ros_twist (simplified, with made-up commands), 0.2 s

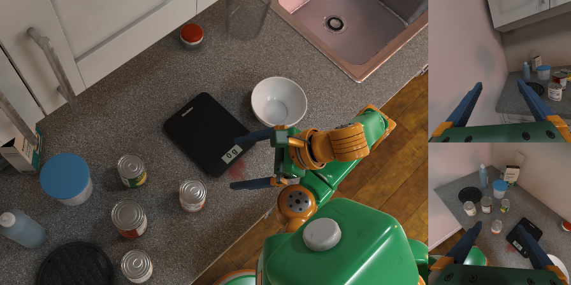R 184 -256 325, 68 -7 -73, -6 -100 5, 80. L 318 267 297, 89 -46 -7, -46 -87 -15, 80. Camera 270 44 1102, -4 -40 -92, -100 -5 7

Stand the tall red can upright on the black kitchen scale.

right_twist: {linear: {x: 0.000, y: 0.000, z: 0.000}, angular: {x: 0.00, y: 0.00, z: 0.00}}
right_gripper: {position: 0.080}
left_twist: {linear: {x: 0.000, y: 0.000, z: 0.000}, angular: {x: 0.00, y: 0.00, z: 0.00}}
left_gripper: {position: 0.080}
